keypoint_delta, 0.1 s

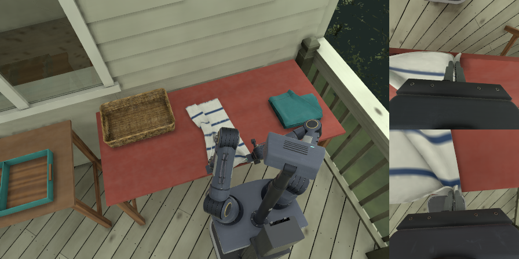R 261 1569 728, -8 96 27, 96 0 28, 4. L 17 1569 660, -7 97 24, -96 0 -27, 4. Base. Camera 2403, -6 85 52, 100 7 0

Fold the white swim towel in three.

R500500500461499489538499511 L501500500461501488538501510 B500500500
